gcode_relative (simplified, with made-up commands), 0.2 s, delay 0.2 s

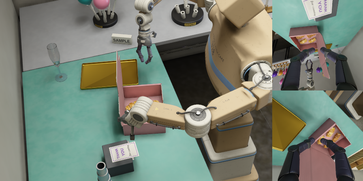R 367 -340 201, 10 27 -96, -55 81 17, 15, tips 0 -16 146, 0 15 146. L 521 103 289, 7 -60 -79, 98 -10 16, 14, tips 0 16 146, 0 -15 147. Base. Camera 598 1168 1628, -8 -67 -73, -98 19 -7

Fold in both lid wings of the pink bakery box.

T1 G91 G1 X0.1 Y-1.0 Z14.7 A0.0 B0.0 C0.0 S14.4
T2 G91 G1 X0.7 Y-0.5 Z14.2 A0.0 B0.0 C0.0 S14.0
